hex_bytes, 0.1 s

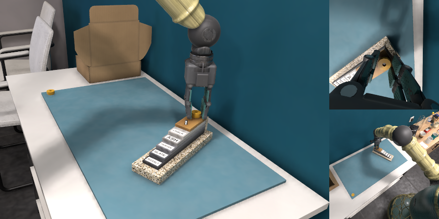R 115 402 812, 1 100 0, 100 -1 4, 33. Base. Camera 515, 2 45 89, 100 -5 0

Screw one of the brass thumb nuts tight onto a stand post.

7FB7FD7FB7FC80B5EDAB8800800800
